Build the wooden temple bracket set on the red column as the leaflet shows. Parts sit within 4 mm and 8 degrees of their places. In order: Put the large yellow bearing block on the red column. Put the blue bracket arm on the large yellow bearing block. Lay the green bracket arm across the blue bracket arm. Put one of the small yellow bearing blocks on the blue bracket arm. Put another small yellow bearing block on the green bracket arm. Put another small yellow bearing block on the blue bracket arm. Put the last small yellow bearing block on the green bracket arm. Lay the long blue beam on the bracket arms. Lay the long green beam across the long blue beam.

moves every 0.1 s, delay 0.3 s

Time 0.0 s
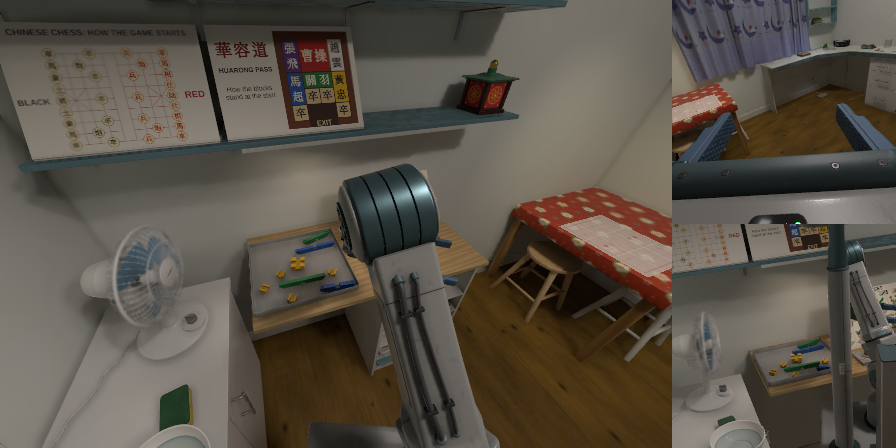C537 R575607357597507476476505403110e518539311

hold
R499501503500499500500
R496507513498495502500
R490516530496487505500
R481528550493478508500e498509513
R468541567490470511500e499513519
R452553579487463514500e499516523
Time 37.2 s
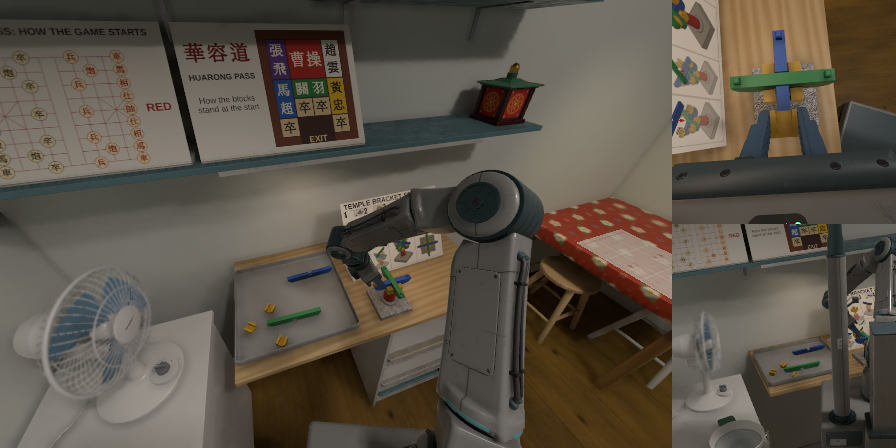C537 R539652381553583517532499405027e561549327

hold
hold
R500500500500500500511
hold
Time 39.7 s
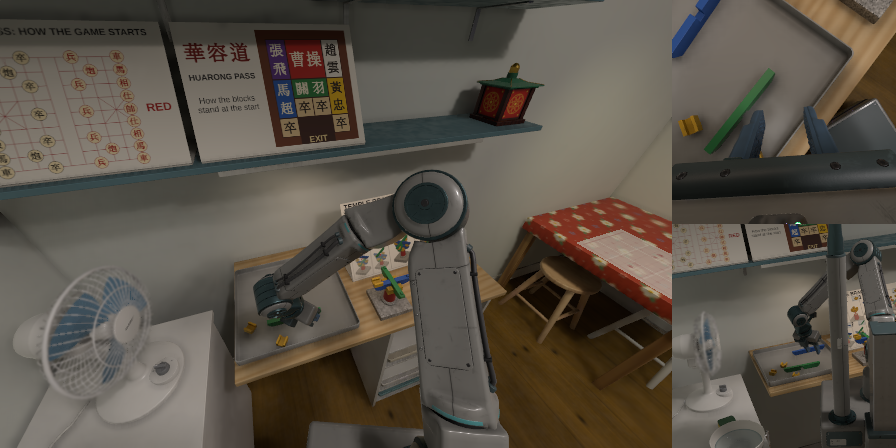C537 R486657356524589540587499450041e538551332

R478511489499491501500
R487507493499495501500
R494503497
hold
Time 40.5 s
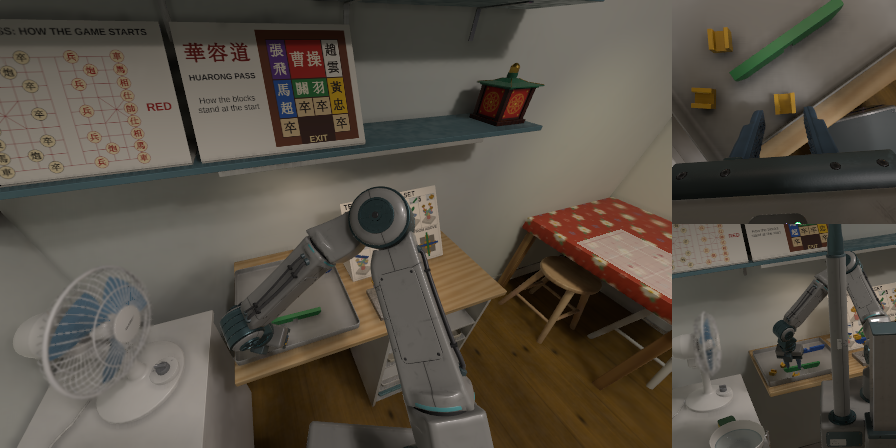C537 R463669345510591540598499478041e524560338

R504521515
R503525515
R503523510e498518511
R502517505
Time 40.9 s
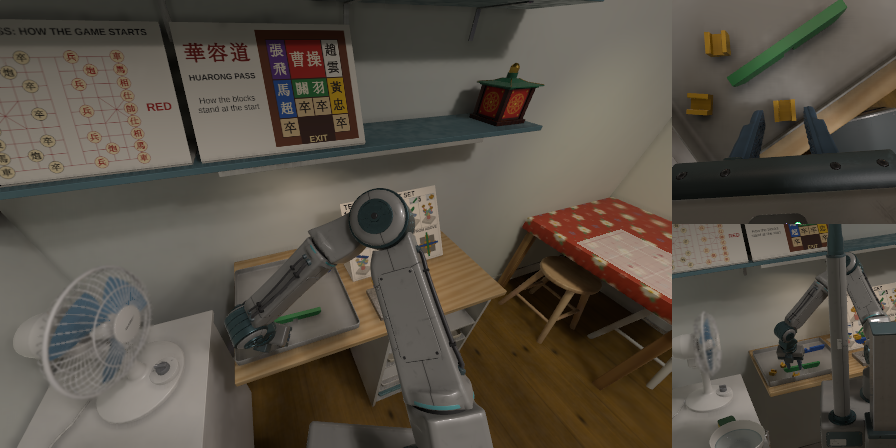C537 R464672348510591540598499479041e524562339

R501511502
R500506501
hold
hold
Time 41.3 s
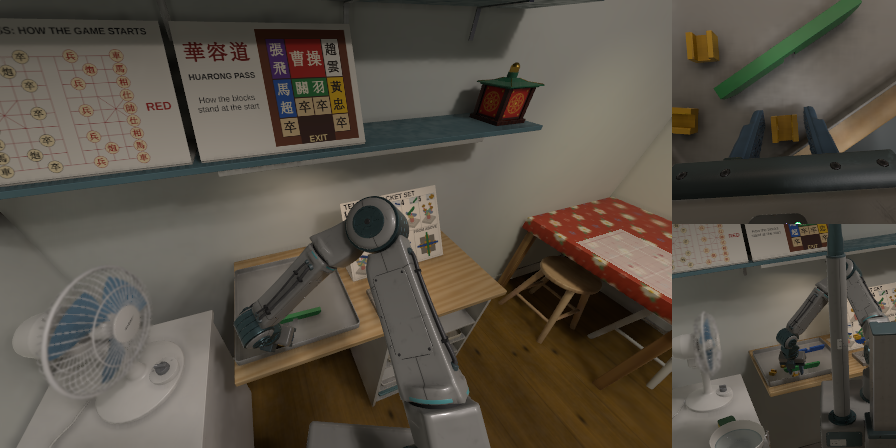C537 R465680351510591540598499479041e523568343

R500500499501500500479
hold
hold
hold
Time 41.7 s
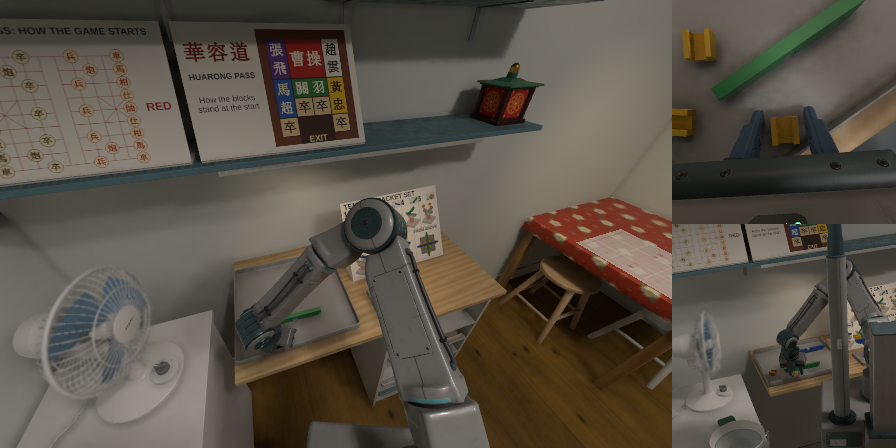C537 R465681352510591540598499479041e523570344

hold
R500500500500500500490
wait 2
R500491500
R502482501499499501500
R512475503497498501500
R523473506494496501500e540478492
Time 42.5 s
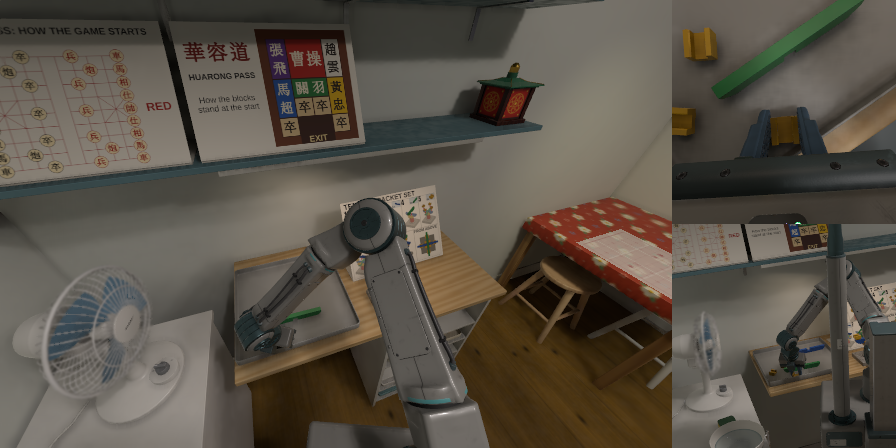C537 R465681351510591541598499479027e522569344

R534473509492494501500e553478491
R541475511491493502500e559479487
R545477512492493502500e559481483
R546479512493492501500e557485481
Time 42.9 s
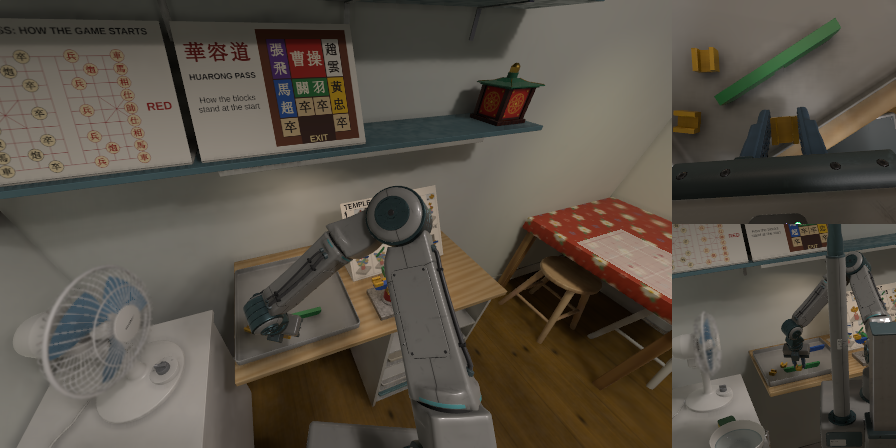C537 R471671353507593536599499483027e532562341

R546481513494492500500e554489479
R547482513495492500500e552492477
R548483513497492500500e549494475
R549483513498492500500e547497474
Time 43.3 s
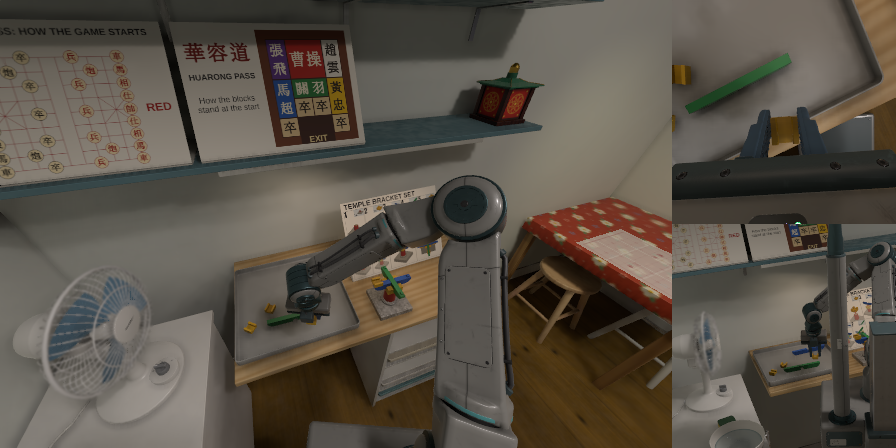C537 R490662358502597526600500494027e556554334

R549485513500492500500e545499473
R549486513501492500500e543501471
R549487513503491500500e540503469
R549488514504491500500e539505467
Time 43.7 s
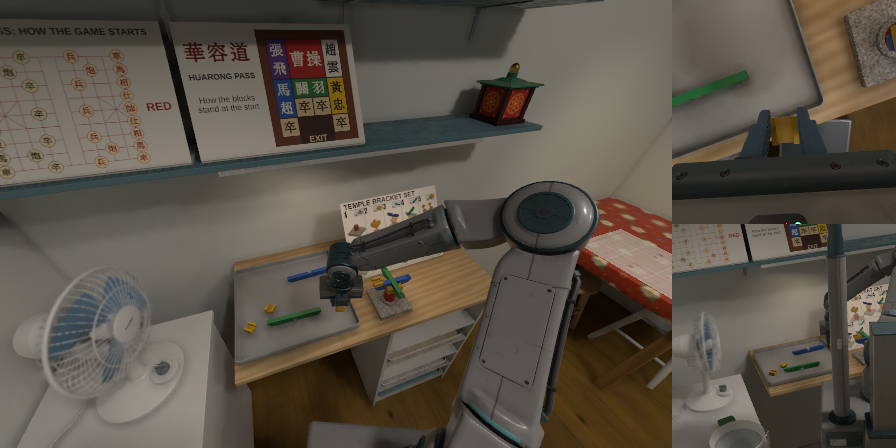C537 R510654363499598522600500506027e578551323

R550489514506492501500e538507466
R550491514507492501500e538510465
R547494513508492501500e535513466
R543498512508493502500
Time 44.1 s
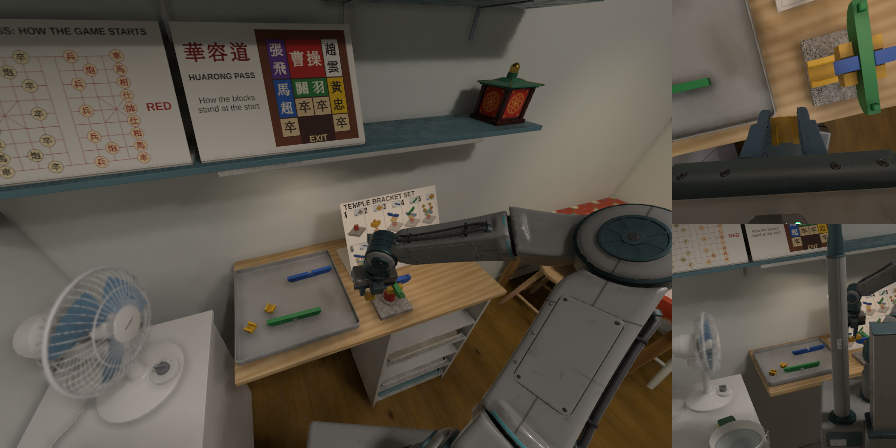C537 R530649369495597525598500519027e595552310

R535503510508494502500
R525507507506496502500
R513509504504498501500
R505508502
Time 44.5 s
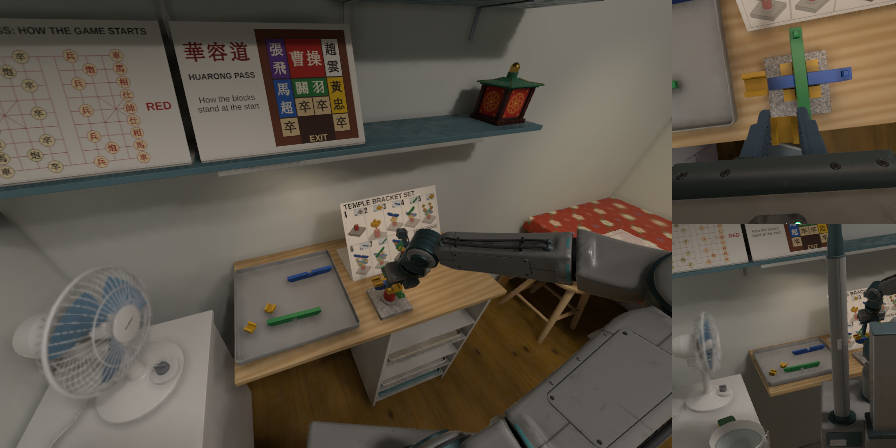C537 R547647374490594534596500528027e610558296

R501505500
hold
hold
hold
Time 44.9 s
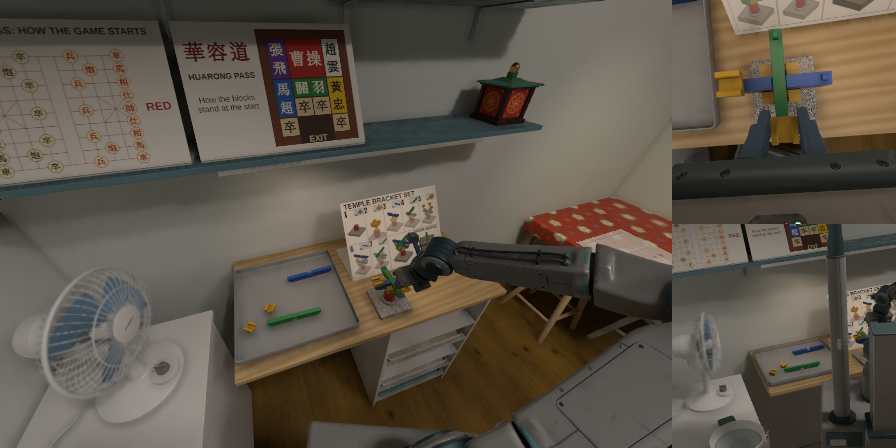C537 R554650376486591539595500532027e615561292

R499501499
R498502498499499499500
R497503498
R498504500
R499506500
R500506501
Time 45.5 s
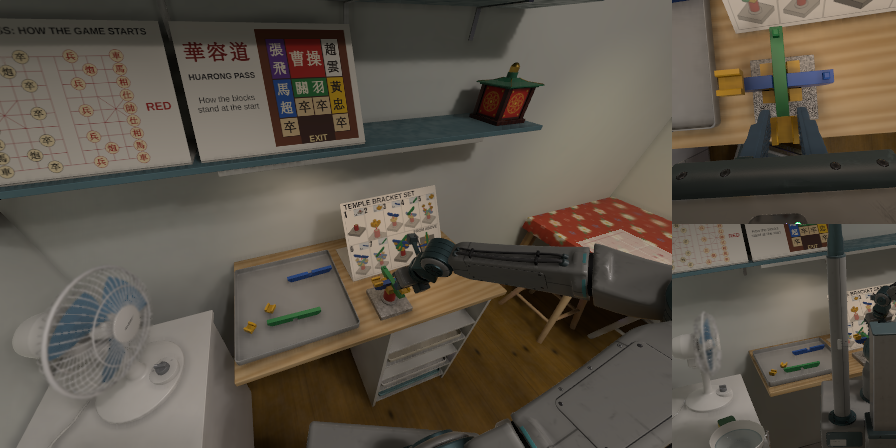C537 R554651375487591539595500532027e615561292

R500505501
R500503500
hold
hold
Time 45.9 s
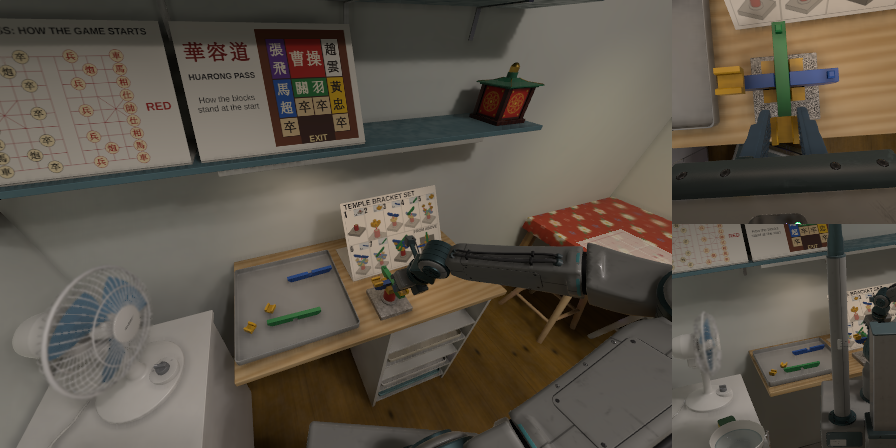C537 R553653375487591538594500533027e615562294

hold
R500500500500500500511
hold
hold
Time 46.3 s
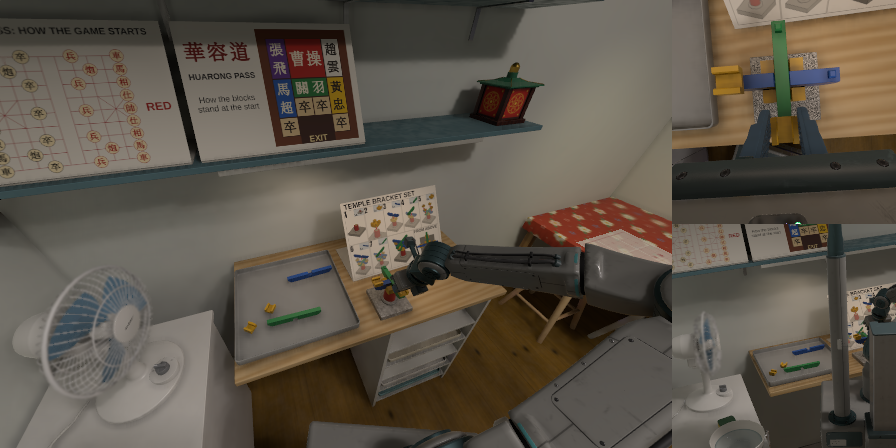C537 R553654375487591538594500533027e615562294

hold
R500497500
R500488500
R497479500500499500500
R489473500500497500500e498495495
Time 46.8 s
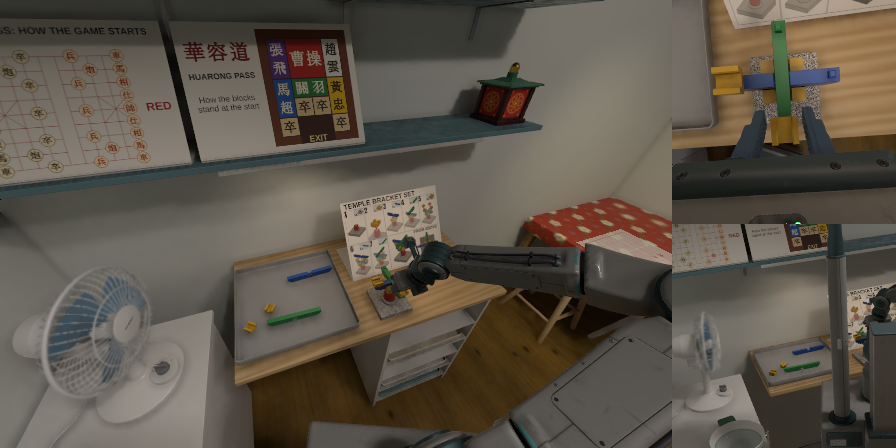C537 R553654375487591538594500533038e615562294

R477475501500494500504
R460487501499489500500
R447500501499485500500
R442508501500483500500
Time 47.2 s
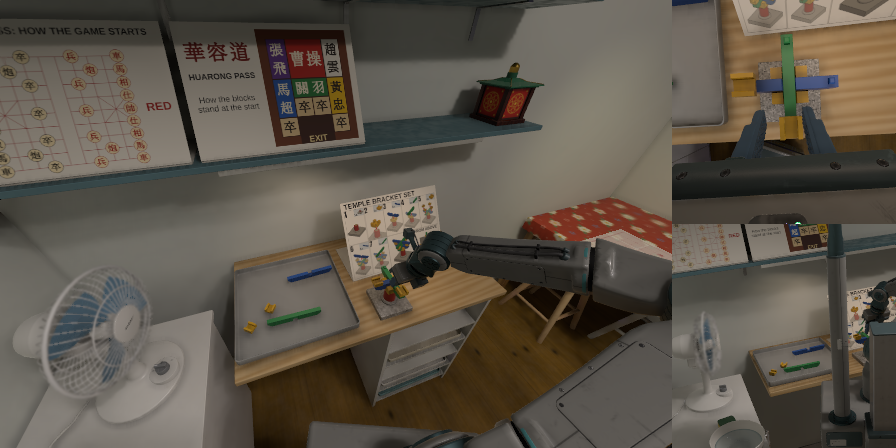C537 R550645375486591538594500535038e614560292

R442512501501483501500e482509542
R442513500502483502500e481512542
R443514500502484502500e479514541
R444515500503484502500e477515540
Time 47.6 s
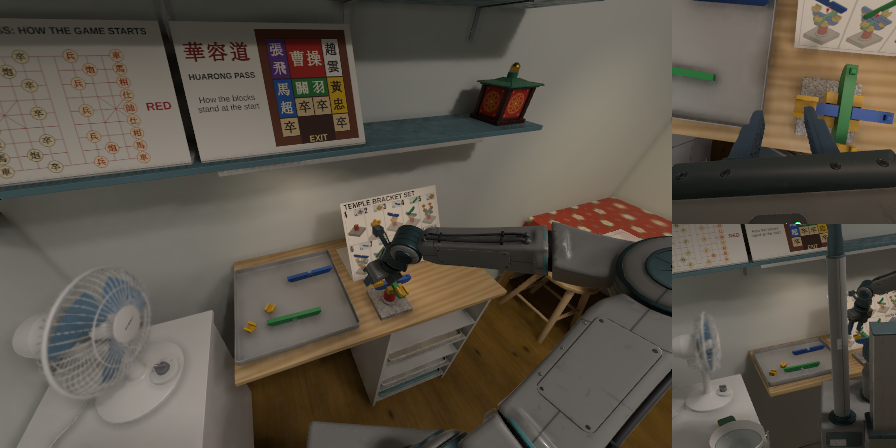C537 R529645375478592534584500555042e608560304

R443516500503484504500e476518539
R443516501503484505500e475520538
R444517500504484505500e474523536
R444517500504484506500e474526534
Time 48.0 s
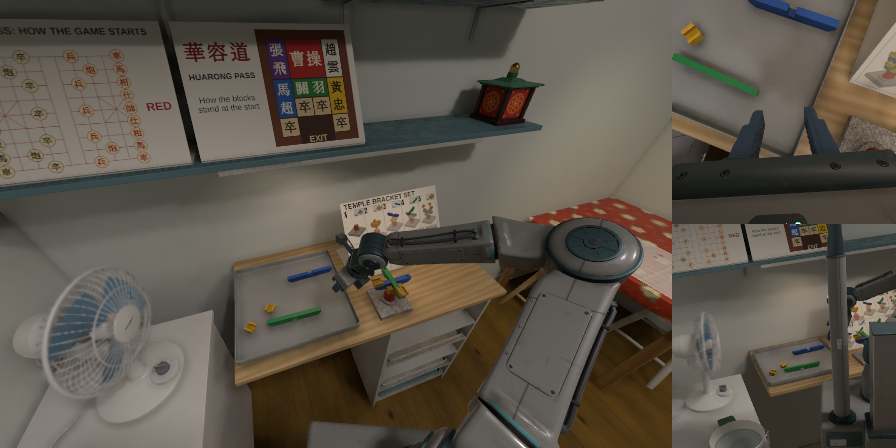C537 R505652376468590530568500573042e599566321

R444517500504484507500e474529532
R444517501504484508500e474532531
R446517500504484508500e474534528
R452516500504486508500e476533523
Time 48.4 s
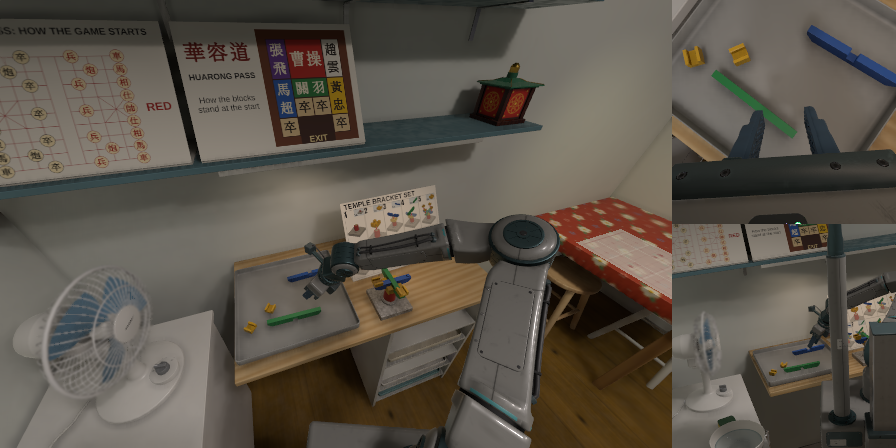C537 R481658376455585525550501587042e588575337

R460514500503488508500e480530518
R471509501502491506500e486522512
R482506501501495504500
R492502500
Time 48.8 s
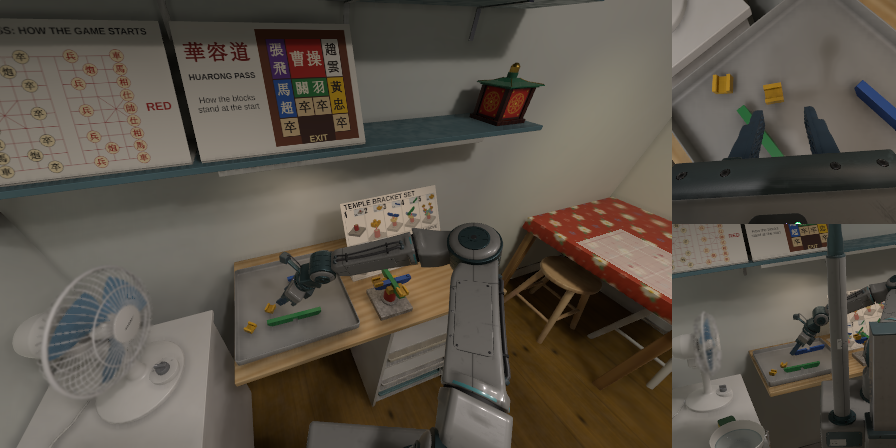C537 R459665376441579518529500596042e577589349

hold
hold
hold
R496507501500500501500
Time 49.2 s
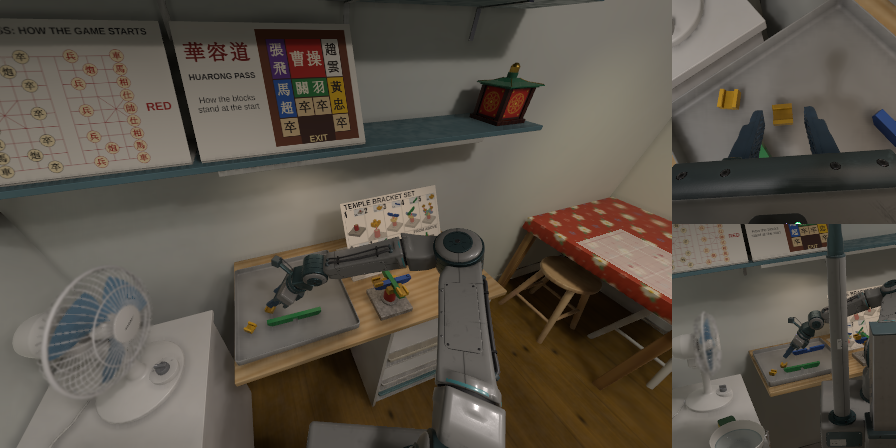C537 R453668376436575515523500597042e572595352

R491514501
R488522501
R488526502e486520508
R491524501e492519506
R496518501e494516504
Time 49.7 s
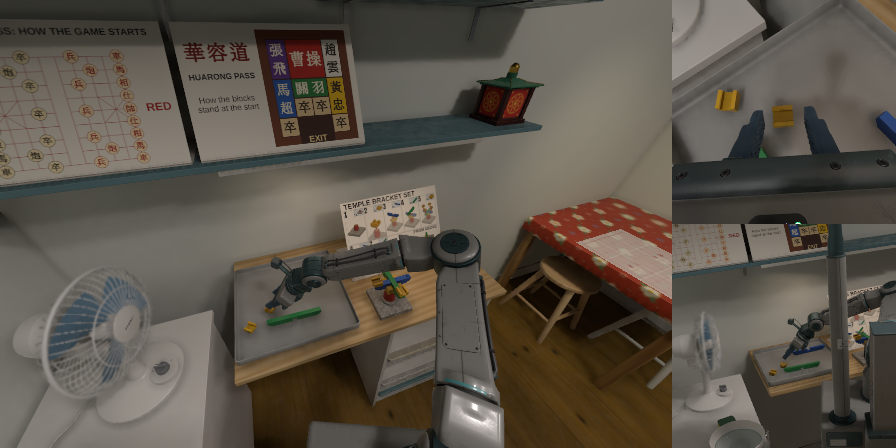C537 R451670376435575515523501597042e570597353

R499510500e497509502
R500506500
hold
hold
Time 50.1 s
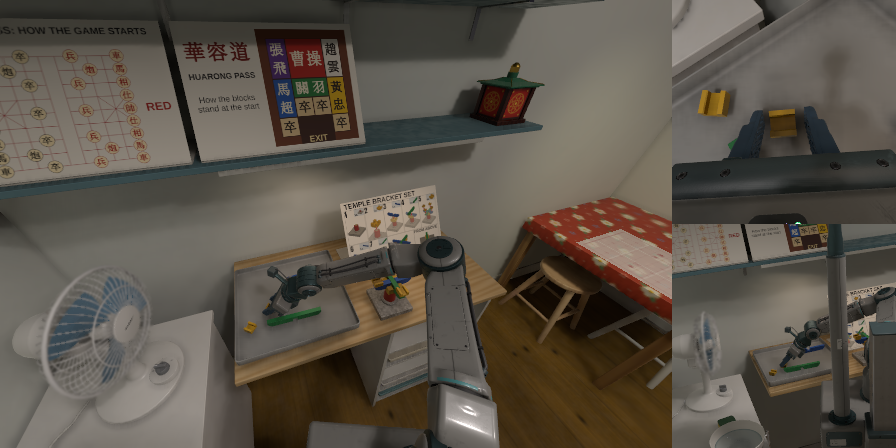C537 R447680376435575515523501597042e566604356

hold
R501500500500499500478
hold
hold
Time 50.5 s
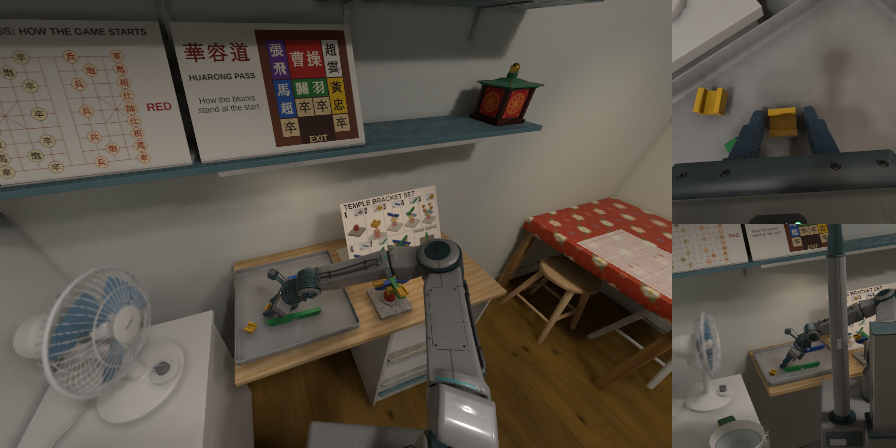C537 R447682377435575515523501597042e566606356

hold
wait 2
R504492500500501500490
R510485501500503500500
R521478503500506500500
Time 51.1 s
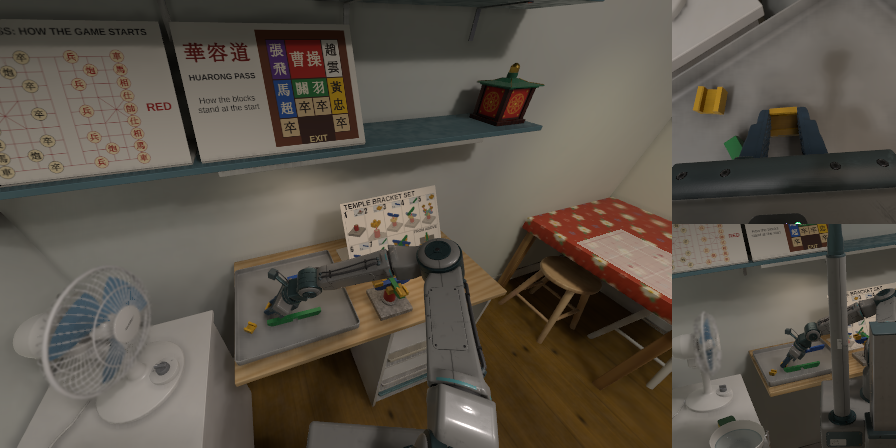C537 R447682377435575514522501597027e566605356

R530476504500508500500e528483488
R539474505500509500500e537482483
R544474505500511500500e540480479
R547475506500512500500e539479476
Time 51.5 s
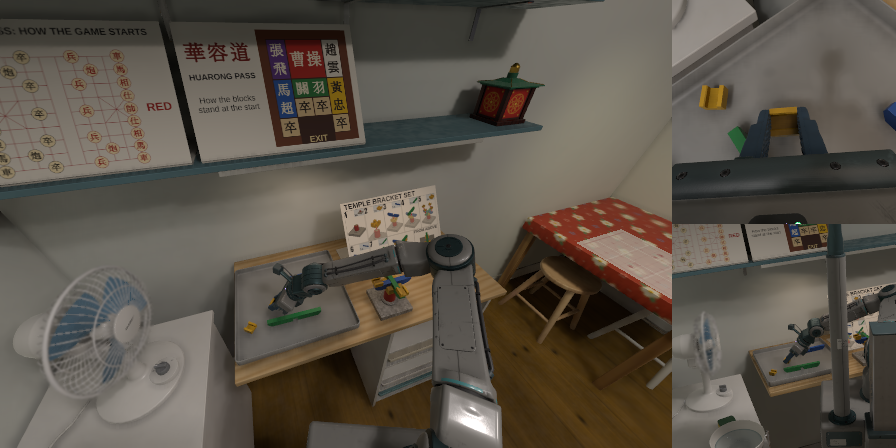C537 R453675377436575518528501596027e570601354

R548476506500512500500e539479473
R549478506500512500500e537480471
R549479506500512500500e535481469
R549480507500512500500e533482467
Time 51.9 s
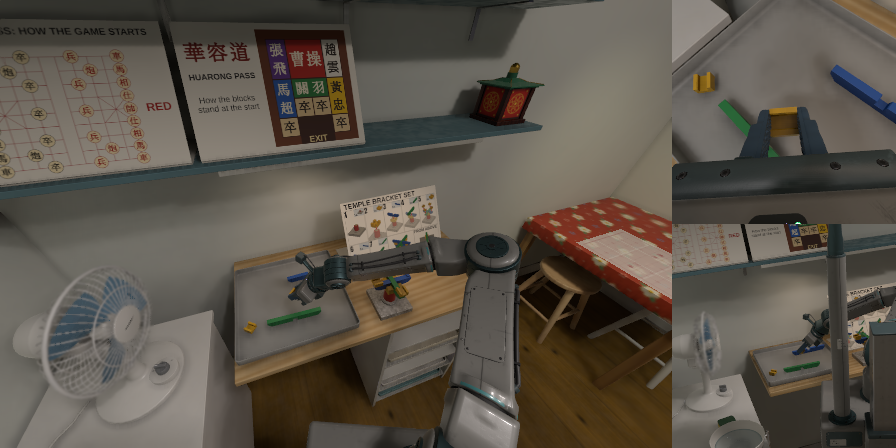C537 R469666379439575527541500591027e586593346

R550480507500513500500e530482465
R551481506500513500500e528482463
R551481506500513500500e526483462
R551482507500513499500e523484462
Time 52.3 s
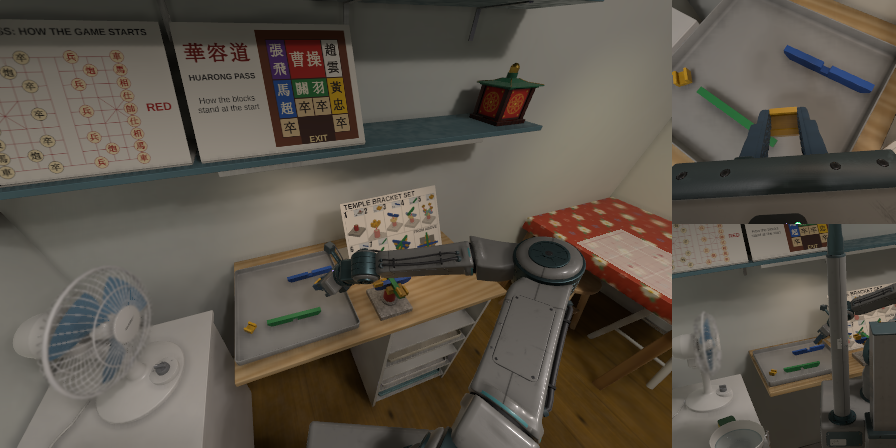C537 R490657382445575538557500582027e601585333

R552484507500513499500e520486462
R552485507500513500500e518487461
R553485507501513500500e516489462
R553487507501513500500e515491463
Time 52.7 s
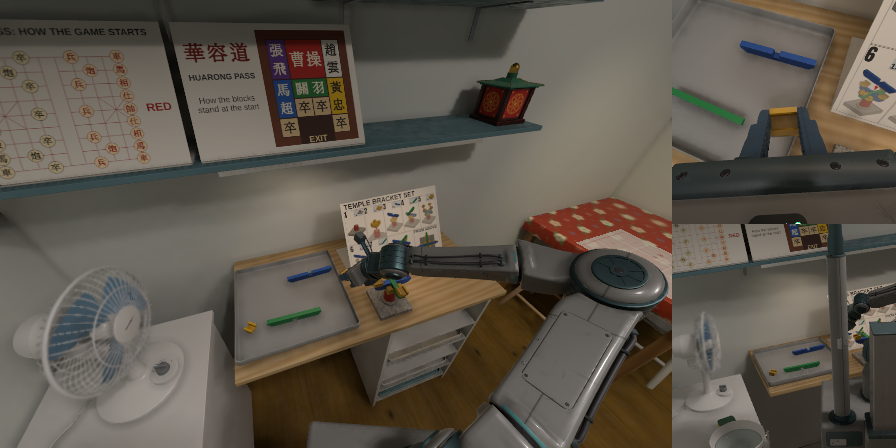C537 R514648385455575549573500568027e612578317

R553489506500514500500e513493465
R554491506500514500500e511495467
R554494507500513500500e509497471
R550503506500512499500e508501478
